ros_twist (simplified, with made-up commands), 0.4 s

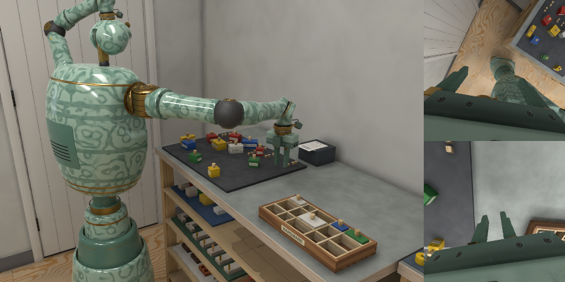R 402 -587 101, -1 -2 -100, 0 -100 2, 26. L 287 239 485, 10 0 -100, 1 -100 0, 110. Base. Camera -788 -1243 680, 72 60 -34, 64 -77 -1

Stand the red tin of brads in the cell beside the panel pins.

right_twist: {linear: {x: 0.181, y: 0.204, z: -0.001}, angular: {x: 0.00, y: -0.01, z: 0.47}}
right_gripper: {position: 0.026}
left_twist: {linear: {x: 0.000, y: 0.000, z: 0.000}, angular: {x: 0.00, y: 0.00, z: 0.00}}
left_gripper: {position: 0.110}
cmd_vel: {linear: {x: 0.000, y: 0.000}, angular: {z: 0.000}}
